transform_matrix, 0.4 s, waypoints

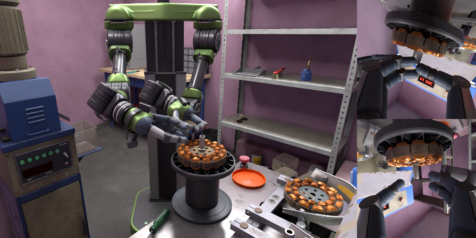R 801 61 222, -3 93 -37, -100 -4 -1, 44, tips 0 -31 146, 12 30 147, -12 30 146. L 743 98 205, 92 30 -27, -35 91 -20, 0, tips 0 8 130, 12 -9 131, -12 -3 129. Camera 1413 37 480, -94 3 -33, 3 100 0
right matrix: 0.019 -0.999 -0.033 0.801 -0.371 -0.038 0.928 0.061 -0.928 -0.006 -0.371 0.222; gripper: 0.044; thumb: 0.000 -0.031 0.146; index: 0.012 0.030 0.147; middle: -0.012 0.030 0.146
left matrix: -0.190 -0.353 0.916 0.743 -0.275 0.915 0.296 0.098 -0.942 -0.196 -0.271 0.205; gripper: 0.000; thumb: 0.000 0.008 0.130; index: 0.012 -0.009 0.131; middle: -0.012 -0.003 0.129

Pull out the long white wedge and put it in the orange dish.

right matrix: 0.019 -0.999 -0.034 0.800 -0.372 -0.038 0.928 0.061 -0.928 -0.006 -0.372 0.222; gripper: 0.045; thumb: 0.000 -0.032 0.145; index: 0.012 0.031 0.146; middle: -0.012 0.030 0.147
left matrix: -0.188 -0.350 0.918 0.744 -0.277 0.915 0.293 0.099 -0.942 -0.199 -0.269 0.215; thumb: 0.000 0.001 0.126; index: 0.012 -0.001 0.127
